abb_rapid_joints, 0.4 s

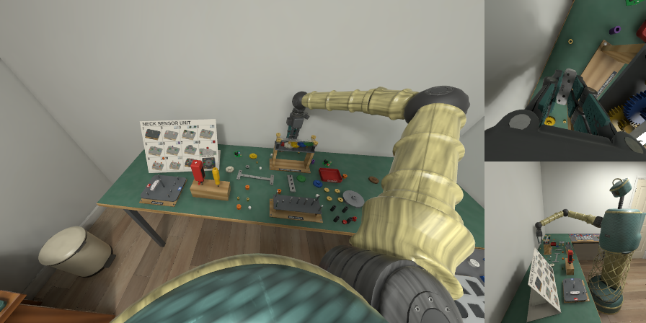R joints 122 65 39 82 -74 -71 -61, 745 -650 143, 0 0 -100, -94 34 0, 20. Torso joints 673. Base. Head -24 44. Camera 125 -36 725, 66 -30 -69, -41 -91 0
MoveAbsJ [121.7,65.1,39.2,82.4,-73.7,-71.2,-61.3], vmax, fine, tool0;
g_MoveTo 20.1;
Set_torso [672.9];
Set_base [0.0,0.0,0.0];
Set_head [-24.4,43.9];

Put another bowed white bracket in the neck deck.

MoveAbsJ [128.5,63.9,39.0,86.4,-72.6,-76.4,-51.3], vmax, fine, tool0;
g_MoveTo 0.0;
